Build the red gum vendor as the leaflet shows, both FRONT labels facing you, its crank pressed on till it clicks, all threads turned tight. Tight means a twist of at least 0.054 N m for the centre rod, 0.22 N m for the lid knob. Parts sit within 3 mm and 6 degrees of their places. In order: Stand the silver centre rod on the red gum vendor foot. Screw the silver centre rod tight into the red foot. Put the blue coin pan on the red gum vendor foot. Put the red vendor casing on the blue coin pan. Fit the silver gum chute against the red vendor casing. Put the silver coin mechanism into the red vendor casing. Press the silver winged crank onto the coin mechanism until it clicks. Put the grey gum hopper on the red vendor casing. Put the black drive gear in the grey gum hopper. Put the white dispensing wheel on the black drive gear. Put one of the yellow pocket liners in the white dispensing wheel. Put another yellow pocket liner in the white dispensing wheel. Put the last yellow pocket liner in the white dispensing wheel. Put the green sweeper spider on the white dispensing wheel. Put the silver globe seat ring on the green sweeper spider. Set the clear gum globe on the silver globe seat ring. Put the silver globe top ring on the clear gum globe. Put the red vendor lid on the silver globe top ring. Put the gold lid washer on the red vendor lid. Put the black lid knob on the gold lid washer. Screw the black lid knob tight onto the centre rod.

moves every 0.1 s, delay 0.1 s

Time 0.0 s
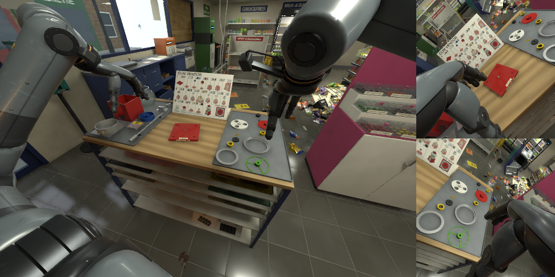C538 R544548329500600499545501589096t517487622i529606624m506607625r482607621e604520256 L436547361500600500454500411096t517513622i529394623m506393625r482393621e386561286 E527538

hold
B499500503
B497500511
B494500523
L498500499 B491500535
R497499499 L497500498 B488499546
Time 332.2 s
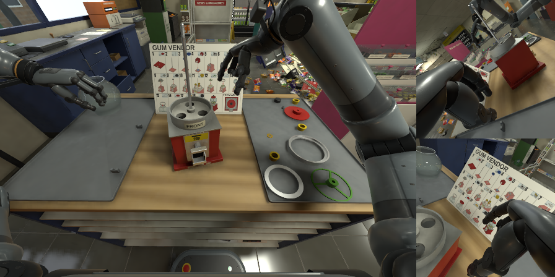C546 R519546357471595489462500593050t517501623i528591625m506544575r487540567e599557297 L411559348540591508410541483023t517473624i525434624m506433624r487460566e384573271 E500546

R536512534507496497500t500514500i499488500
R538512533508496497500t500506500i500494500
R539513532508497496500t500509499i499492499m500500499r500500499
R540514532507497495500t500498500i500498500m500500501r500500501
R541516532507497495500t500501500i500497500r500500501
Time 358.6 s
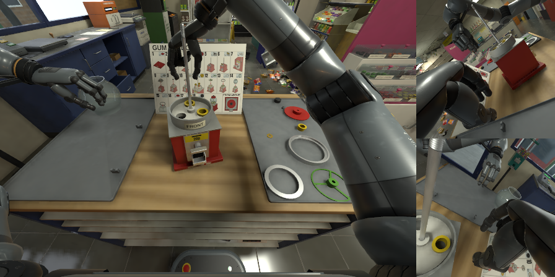C546 R483541361498600492401498511024t517518623i526574625m506544575r487540566e566535311 L411558348540591508410541483023t517473624i525434624m506433624r487460566e384572271 E500546

R500485499e500484500 L501484500e500484500
R500480500e499481500 L501481500e500481501
R500476500e498478500 L500477500e500478501
R500476500e498478500 L500476500e500478501
R500479500e499479500 L500478500e500480501
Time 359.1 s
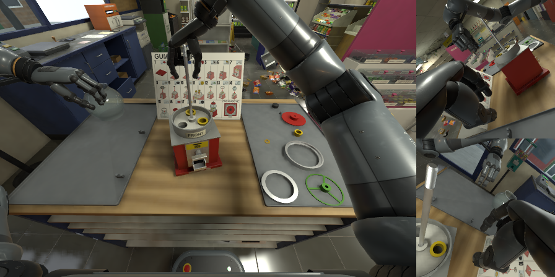C546 R483541361498600492401498511024t517518623i526574625m506544575r487540566e565535311 L411558348540591508410541483023t517473624i525434624m506433624r487460566e384572271 E500546

R500481500e500481500 L500481500e500482500
R501481500e500482500 L500481500e500481500
R501482500e500482500 L500482500e500482499
R500484499e500483500 L500483499e500483500
R500483499e500483500 L500483500e500483500
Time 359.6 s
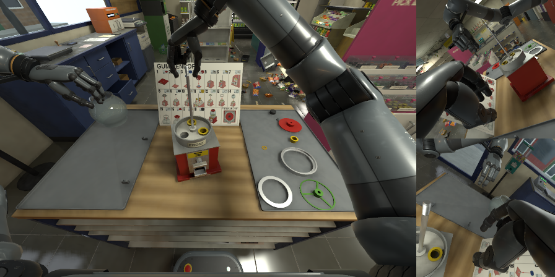C546 R483540361498600492401498511024t517518623i526574625m506544575r487540566e565534311 L411557348540591508410541483023t517473624i525434624m506433624r487460566e384571271 E500546

R500482500e499483500 L500483500e500483500
R500483500e499483500 L500484500e500484500
R500485500e500484500 L500485500e501485500
R501484500e500483500 L500483500e501483500
R500482500e500482500 L501481500e500481500
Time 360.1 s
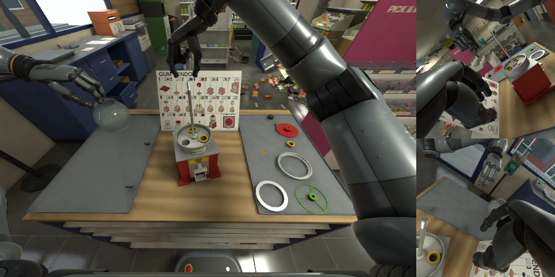C546 R483540361498600492401498511024t517518623i526574625m506544575r487540566e565534311 L411557348540591508410541483023t517473624i525434624m506433624r487460566e384571271 E500546

R500481499e499482500 L501481499e500482500
R500483499e500483500 L500483499e500483499
R500482500e500482500 L500483500e500482500
R501482500e500481500 L500482500e500482500
R500482500e500482500 L500482500e500483500
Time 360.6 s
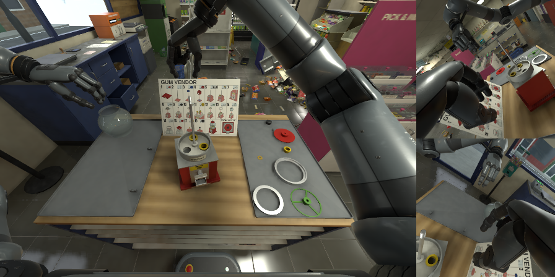C546 R483540361498600492401498511024t517518623i526574625m506544575r487540566e565534311 L411557348540591508410541483023t517473624i525434624m506433624r487460566e384571271 E500546

R500482500e499483500 L500482500e500482500
R500483500e500483500 L500483500e500483500
R500483500e500483500 L500483500e500483500
R500482500e500483500 L501482500e500483500
R501484499e500483500 L501483499e500483500
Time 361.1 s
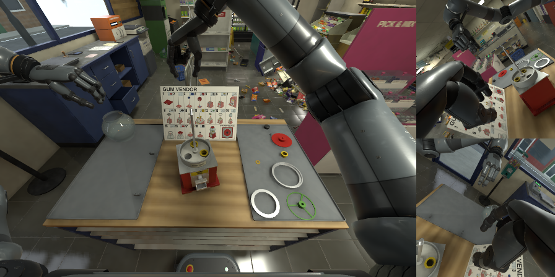C546 R483540361498600492401498511024t517518623i526574625m506544575r487540566e565534311 L411557348540591508410541483023t517473624i525434624m506433624r487460566e384571271 E500546

R501484499e500484500 L500483499e500484500
R500484500e499485500 L500484500e501484500
R500482500e499482500 L500482500e501482500
R500482500e500481500 L500482500e500481499
R500482500e500481500 L500482500e500481499
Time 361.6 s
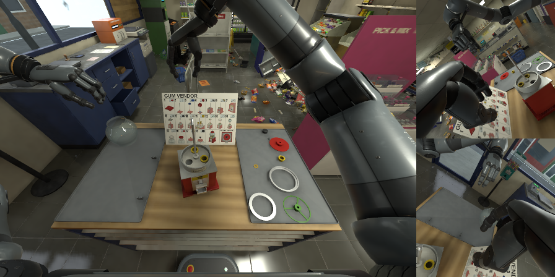C546 R483540361498600492401498511024t517518623i526574625m506544575r487540566e565535311 L411557348540591508410541483023t517473624i525434624m506433624r487460566e384571271 E500546

R500480499e500480500 L500480499e500481500
R501480499e500481500 L500481499e500482500
R501482500e500482500 L501482500e500482500
R500483500e500482500 L500482500e500482500
R500483500e500482500 L500483500e500482500
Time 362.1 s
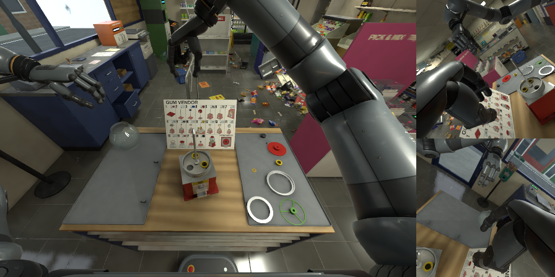C546 R483540361498600492401498511024t517518623i526574625m506544575r487540566e565534311 L411557348540591508410541483023t517473624i525434624m506433624r487460566e384571271 E500546

R500482500e499482500 L500482500e500482500
R500483500e499483500 L500483500e500483500
R500484499e500484500 L500484500e501484500
R500486499e501485501 L501486500e501484499
R500490500e502488500 L501490499e500487498
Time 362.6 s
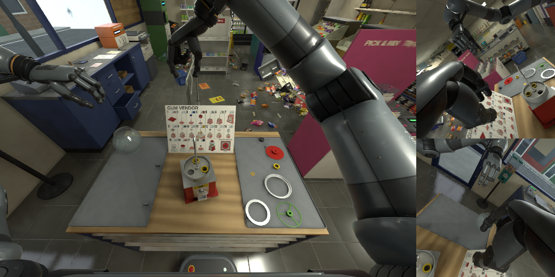C546 R483540361498600492401498511024t517518623i526574625m506544575r487540566e565534311 L411557348540591508410541483023t517473624i525434624m506433624r487460566e384571271 E500546

R501494500e501492500 L500494499e500493498
hold
R500499500
hold
hold
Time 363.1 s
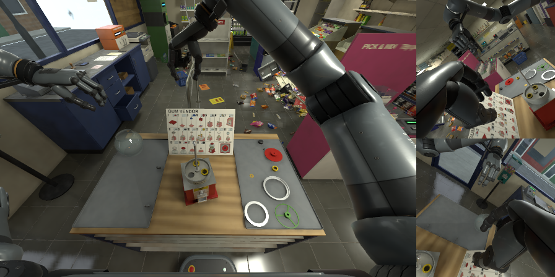C546 R483542361498600492401498511024t517518623i526574625m506544575r487540566e566536311 L411559348540591508410541483023t517473624i525434624m506433624r487460566e384573271 E500546

hold
R503503499500502499500
R507507499500504499500t500498500i500502500
R513512500501507498500
R519517501501510497500
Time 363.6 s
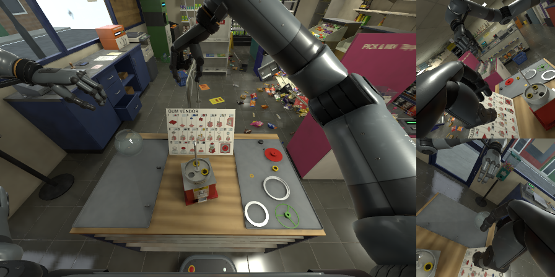C546 R485544361498600493401500515025t517517623i526575625m506544575r487540566e568537311 L411559348540591508410541483023t517473624i525434624m506433624r487460566e384572271 E500546

R524524500501513496500
R528528500502516496500
R530530500502517496500
R530531499502517495500
R530531499502518495500
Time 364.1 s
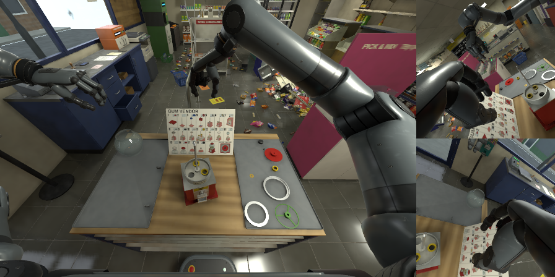C546 R500559361505600495409506542027t517516623i526576625m506544575r487540566e584544307 L411559348540591508410541483023t517473624i525434624m506433624r487460566e384572271 E500546

R530531500502518495500
R530531500502517495500e526505484
R528530500502516495500
R529530500502517495500
R529530500502517495500
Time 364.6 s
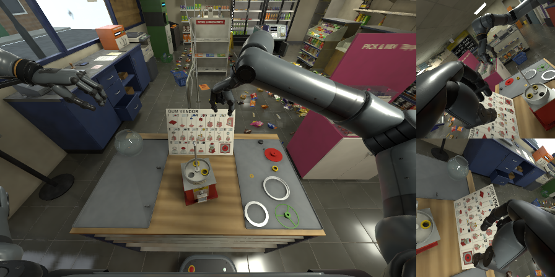C546 R516576361512599496429512570027t517516623i526576625m506544575r487540566e599549298 L411559348540591508410541483023t517473624i525434624m506433624r487460566e384573271 E500546

R529530500502517495500
R530531500502517495500
R530532500502517494500
R530531501502517494500
R530531501502518495500
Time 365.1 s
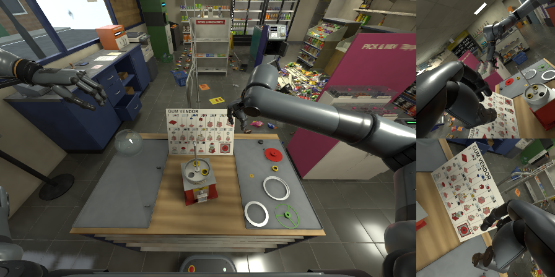C546 R533594361521598494457514589027t517516623i526576625m506544575r487540566e607553291 L411559348540591508410541483023t517473624i525434624m506433624r487460566e384573271 E500546

R528530500502517495500
R528530500502516495500
R529530500502517495500
R530531500502517495500
R530532501502517495500e503508495
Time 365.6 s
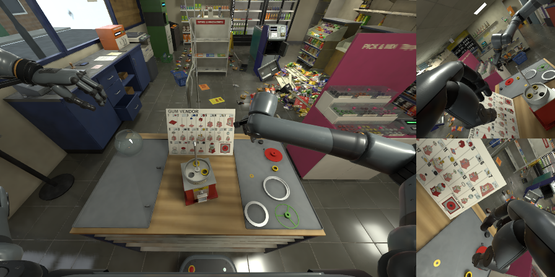C546 R550610361527596490490513599027t517516623i526576625m506544575r487540566e611559286 L411559348540591508410541483023t517473624i525434624m506433624r487460566e384573271 E500546

R530532501502518495500
R531531501502518495500
R530531500502517495500
R529530500502516495500
R528530500502516495500
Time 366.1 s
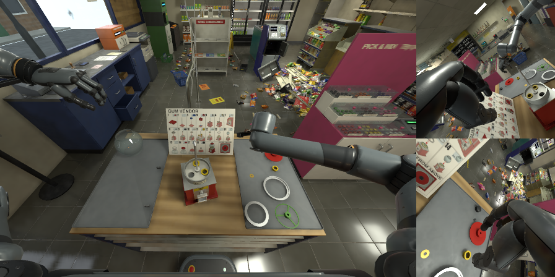C546 R567628361531594483524510597027t517516623i526576625m506544575r487540566e612564283 L411559348540591508410541483023t517473624i525434624m506433624r487460566e384572271 E500546

R529530501502517495500
R529530501503517495500
R530532500502517494500e493513502
R531532501502517494500e491513504
R531532501502518495500e490515503
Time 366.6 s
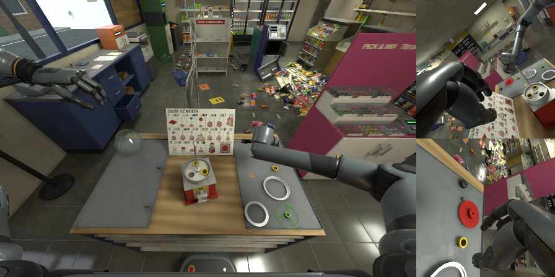C546 R583645362533591476555503584027t517516623i526576625m506544575r487540566e609572284 L411559348540591508410541483023t517473624i525434624m506433624r487460566e384572271 E500546

R529531500502517495500e488516503
R528529500503516495500e487515505
R525525500502514496500e488514504
R520521500502511497500
R514514501501508497500
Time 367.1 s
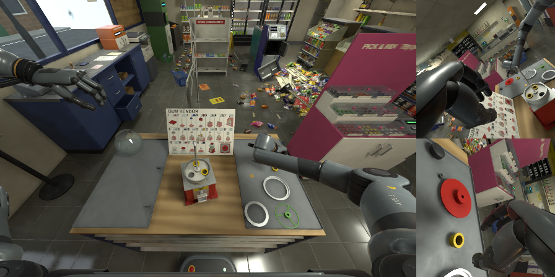C546 R599661362532589468578494563027t517516623i526576625m506544575r487540566e602581286 L411559348540591508410541483023t517473624i525434624m506433624r487460566e384572271 E500546

R508508500501505498500
R503503500
R501501500
hold
hold
R499509500
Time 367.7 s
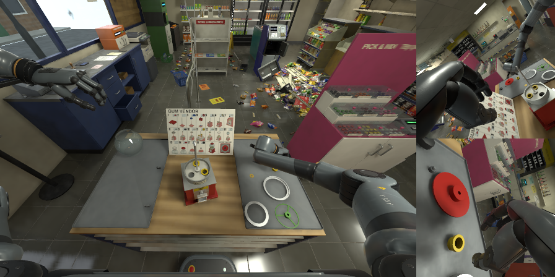C546 R602664362532589468581492558027t517516623i526576625m506544575r487540566e599584287 L411559348540591508410541483023t517473624i525434624m506433624r487460566e384572271 E500546

R499519500
R499526500
R499528501
R499521500
R499511500
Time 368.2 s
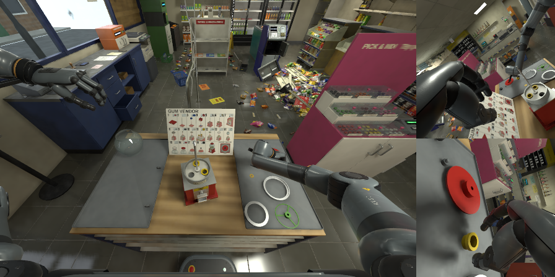C546 R601675362532589467581492558027t517516623i526576625m506544575r487540566e593589288 L411559348540591508410541483023t517473624i525434624m506433624r487460566e384572271 E500546

R500504500
hold
hold
hold
Rt500505500i499495500
hold
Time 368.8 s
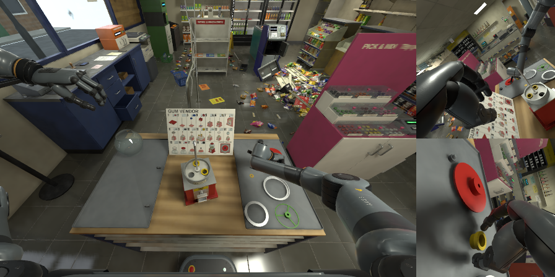C546 R601678362532589468581492558027t517516623i526576625m506544575r487540566e591591288 L411559348540591508410541483023t517473624i525434624m506433624r487460566e384572271 E500546

Rt500505500i499495500
Rt500504500i499494500
Rt500503500
Rt500503500i499494500
Rt500501500i500498499
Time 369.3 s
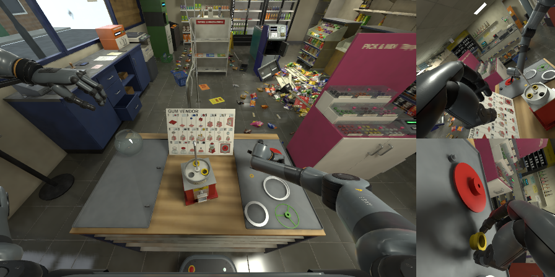C546 R601678362532589468581492558017t517522623i525568625m506544575r487540566e591591288 L411559348540591508410541483023t517473624i525434624m506433624r487460566e384572271 E500546

Rt501504499i500494498m500500499r500500499
Rt501509498i499491497m500500497r500500497
Rt501510498i499490497
Rt501510498m500500497r500500497
Rm500500497r500500497
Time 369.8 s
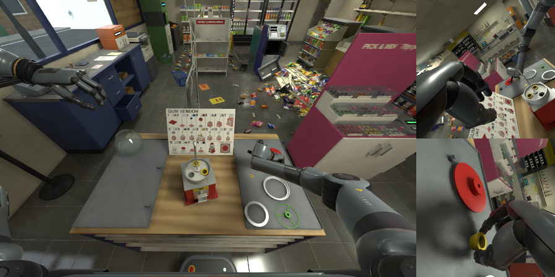C546 R601678362532589468581492558015t517523623i525566625m506544572r487540564e591590288 L411559348540591508410541483023t517473624i525434624m506433624r487460566e384572271 E500546

Rm500500497r500500497
Rm500500497r500500497
hold
R500499500m500500497r500501497
R500496500
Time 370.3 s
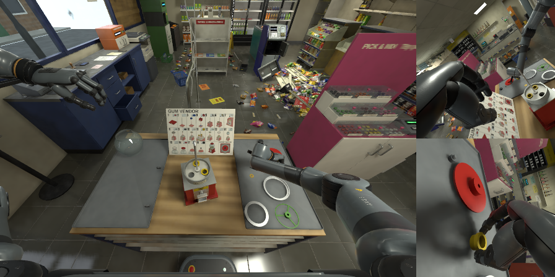C546 R601678362532589468581492558015t516523623i525566624m506544568r487540560e591590288 L411559348540591508410541483023t517473624i525434624m506433624r487460566e384572271 E500546

R500489500
R500482499m500500497r500501499e511489500
R500480499
R500482500
R500488500m500501499r500501499
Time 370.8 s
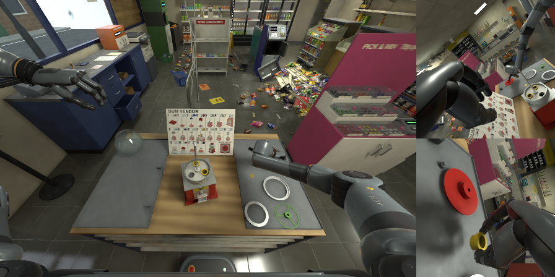C546 R601670362532589468581492558015t516523623i525566624m506544564r487542557e596587288 L411559348540591508410541483023t517473624i525434624m506433624r487460566e384572271 E500546

R500495500
R500499500
hold
hold
R497499496499499500500
R492497491499497500500
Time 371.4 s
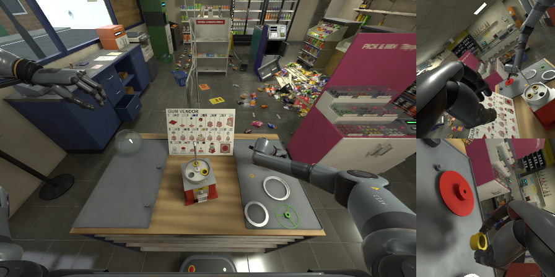C546 R601668362532589468581492558016t516523623i525566624m506545563r486543556e597586287 L411559348540591508410541483023t517473624i525434624m506433624r487460566e384572271 E500546

R485495484498494501500
R479493477497491501500
R472491470496488501500
R467490465495487501500e516492488
R465490464495486501500e513492491
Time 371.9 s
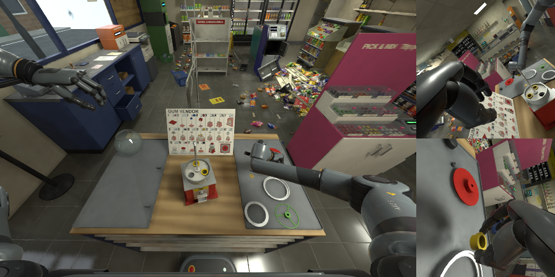C546 R591665352535588469572496569016t516523623i525566624m506545563r486543556e604584282 L411559348540591508410541483023t517473624i525434624m506433624r487460566e384572271 E500546

R464490464495485501500
R462489465495485501500
R461488466495485501500
R460488470495485501500
R459488473495484501500e497500504
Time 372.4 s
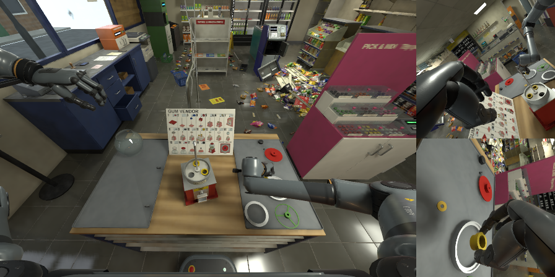C546 R571658333542587473550503587015t516523623i525566624m506545563r486543556e609581277 L411559348540591508410541483023t517473624i525434624m506433624r487460566e384572271 E500546

R457487476496483502500e494501507
R456486479497483502500e490504510
R455486481498483501500e486506512
R455486483498483501500e483507513
R454486484498483502500e481507514
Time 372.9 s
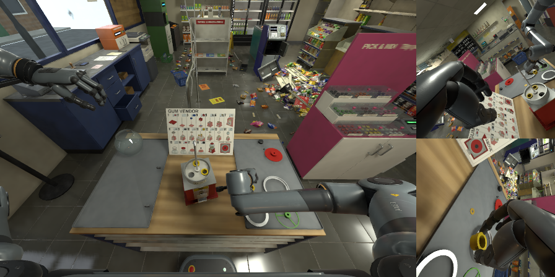C546 R547650320547586483519509598015t516523623i525566624m506545563r486543556e605583281 L411559348540591508410541483023t517473624i525434624m506433624r487460566e384572271 E500546

R453485484499483502500e478507516
R452484484500483502500e475507517
R452485484501483502500e472507517
R453485486502484502500e470506516
R454485488502484502500e469504516
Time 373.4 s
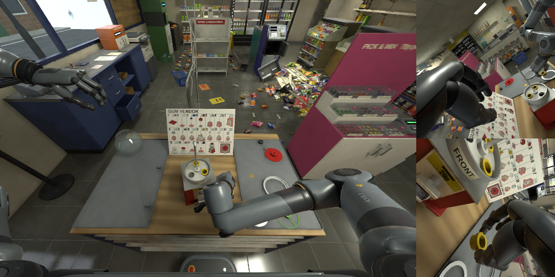C546 R521642312548588499486509599015t516523623i525566624m506545563r486543556e592587290 L411559348540591508410541483023t517473624i525434624m506433624r487460566e384572271 E500546

R453485492502484502500e468501516
R452485497503484503500e467498516
R453485503504486503500e469495515
R455485508504486503500e471493513
R456485513504487503500e473490512
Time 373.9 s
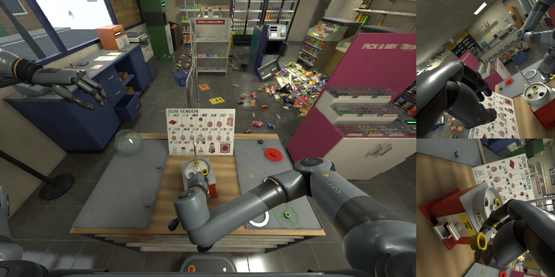C546 R495634310542589517457503590015t516523623i525566624m506545563r486543556e574587299 L411559348540591508410541483023t517473624i525434624m506433624r487460566e384572271 E500546

R457486516505487504500e475489511
R465488518505489504500e484488509
R477492520504491503500t503510498i499491498
R493498523503494502500
R506503525502496502500
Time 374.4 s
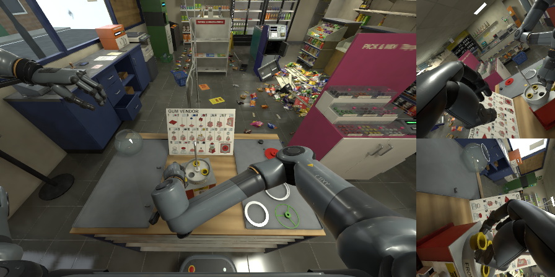C546 R474627319532589533438493578015t516523623i525566624m506545563r486543556e562581305 L411559348540591508410541483023t517473624i525434624m506433624r487460566e384572271 E500546

R516506523
R519507519
R515505514
R510503509
R505502504
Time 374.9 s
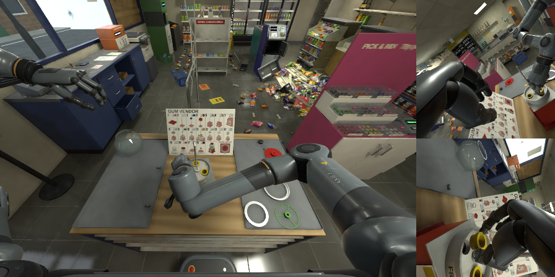C546 R479630330530589536436491576015t517524623i525567625m506545563r486543556e571579304 L411559348540591508410541483023t517473624i525434624m506433624r487460566e383572271 E500546

hold
hold
hold
R501504499t500509498
R501509498
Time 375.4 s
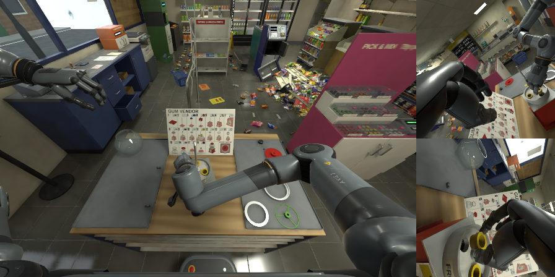C546 R481630331530589536436491576015t517524623i525567625m506545563r486543556e573579304 L411559348540591508410541483023t517473624i525434624m506433624r487460566e384572271 E500546

R501510498499500501500
R501509499e501501499
R501506500
hold
hold
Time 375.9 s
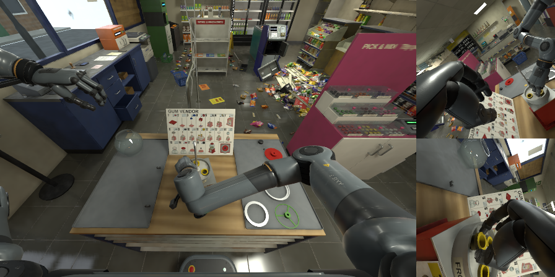C546 R481635330529589535436491576015t516524623i525566625m506545563r486543556e573580303 L411559348540591508410541483023t517473624i525434624m506433624r487460566e384572271 E500546

hold
R500503499
R499506499501500501500t503509499
hold
hold
hold
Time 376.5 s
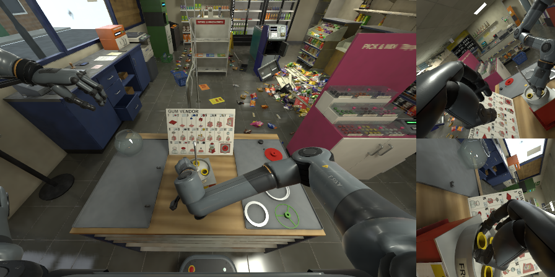C546 R481636330528589536436490576015t517524623i525566625m506545563r486543556e573581303 L411559348540591508410541483023t517473624i525434624m506433624r487460566e384572271 E500546

Rt501507499i499493498
Rt500502500i500497500
Rt500499500i500501500
Rt500499500i500501500
Rt500498500i500502500
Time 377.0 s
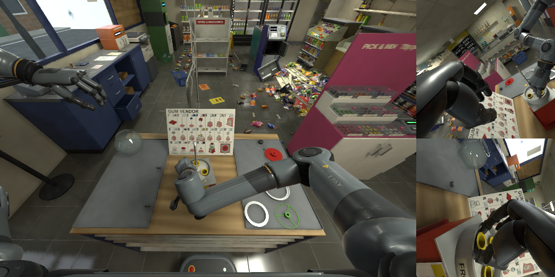C546 R481636330528589536436490576017t517522624i525568625m506545563r486543556e573581303 L411559348540591508410541483023t517473624i525434624m506433624r487460566e384572271 E500546

Rt500498500i500502500
Rt500496500i500506500m500500502r500499502
Rt500497500m500500506r500499505
Rm500498507r500497506
Ri500504500m500499508r500498506
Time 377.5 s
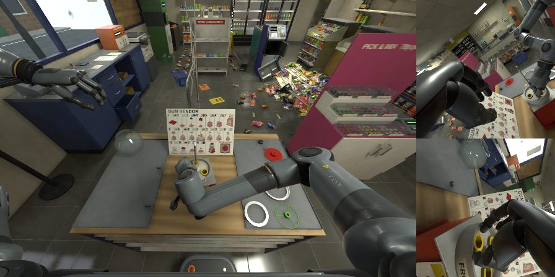C546 R481636330528589536436490576023t517519624i526572625m506544567r487542560e573581303 L411559348540591508410541483023t517473624i525434624m506433624r487460566e384572271 E500546

Rr500499505
R500496500m500501504r500500504
R499491499i500503500
R496484496i500501500
R491479492i500499500m500500501
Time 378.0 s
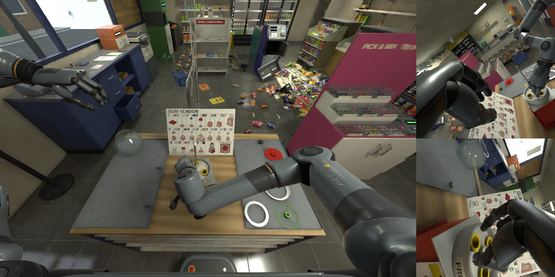C546 R481634330528589536436490576025t517518624i526575625m506544574r487540566e573580303 L411559348540591508410541483023t517473624i525434624m506433624r487460566e384572271 E500546

R483479484e481496506
R476482479
R478488481
R484493487
R493496493
